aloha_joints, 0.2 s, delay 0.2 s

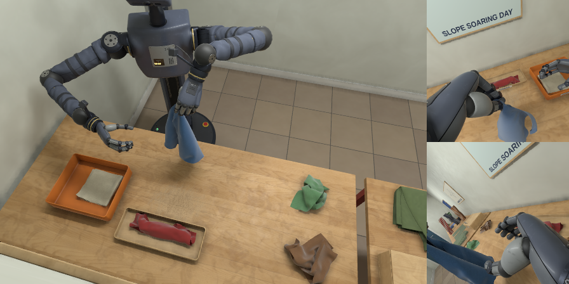R joints 62 67 -64 109 125 -19 37, 558 -147 316, -1 98 -20, 100 1 0, 59, tips 14 10 124, 21 84 126, 4 84 126, -12 85 122, -27 87 109. L joints 123 39 -94 92 107 -64 48, 553 66 445, -11 -37 -92, -96 28 0, 0, tips 14 -44 125, 21 -53 126, 4 -50 126, -13 -47 121, -28 -48 110. Torso joints 683. Base. Camera 1196 131 1219, -53 5 -85, 11 99 -1
[2.141, 0.677, -1.634, 1.606, 1.867, -1.124, 0.843, 0.00, 0.014, -0.044, 0.125, 0.021, -0.053, 0.126, 0.004, -0.050, 0.126, -0.013, -0.047, 0.121, -0.028, -0.048, 0.110, 1.091, 1.172, -1.116, 1.907, 2.190, -0.326, 0.646, 0.62, 0.014, 0.010, 0.124, 0.021, 0.084, 0.126, 0.004, 0.084, 0.126, -0.012, 0.085, 0.122, -0.027, 0.087, 0.109, 0.683, 0.000, 0.000, 0.000]

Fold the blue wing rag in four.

[2.157, 0.646, -1.631, 1.579, 1.867, -1.157, 0.829, 0.00, 0.017, -0.062, 0.119, 0.020, -0.041, 0.122, 0.005, -0.044, 0.123, -0.013, -0.047, 0.122, -0.028, -0.048, 0.110, 0.952, 1.136, -1.008, 1.900, 2.306, -0.295, 0.517, 0.61, 0.014, 0.010, 0.124, 0.021, 0.084, 0.126, 0.004, 0.084, 0.126, -0.012, 0.085, 0.122, -0.027, 0.087, 0.109, 0.683, 0.000, 0.000, 0.000]
